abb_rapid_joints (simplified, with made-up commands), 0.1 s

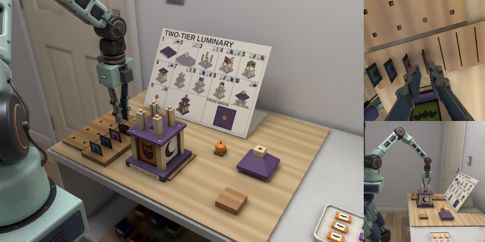R joints -50 44 -37 103 35 46 84, 489 186 901, 0 0 -100, 100 0 0, 18. Torso joints 389. Base. Camera -156 -507 1447, 69 50 -53, 57 -82 -3
MoveAbsJ [-49.7,43.6,-36.9,102.9,35.4,45.7,84.4], v10, fine, tool0;
g_MoveTo 17.7;
Set_torso [388.7];
Set_base [0.0,0.0,0.0];

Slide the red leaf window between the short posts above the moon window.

MoveAbsJ [-49.2,44.7,-36.3,102.2,35.9,45.3,84.3], v50, fine, tool0;
Set_base [-0.2,0.0,0.0];
